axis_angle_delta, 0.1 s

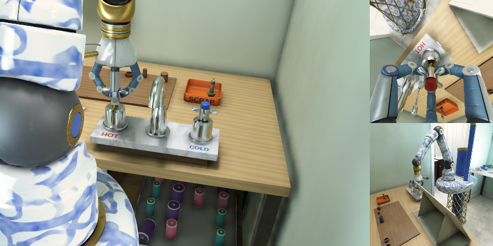R 447 9 967, 0 0 -100, 98 22 0, 19, tips 0 -19 132, 15 9 132, -13 8 131. Base. Camera -282 -191 1372, 85 4 -52, 11 -99 10

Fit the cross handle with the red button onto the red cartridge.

position: 0.0 0.0 -0.6; rotation: -0.36 -0.10 0.93 0.1; gripper: 0.4; thumb: 0.0 0.5 -0.3; index: -0.6 -0.4 -0.4; middle: 0.5 -0.3 -0.3
base: 0.0 0.0 0.0
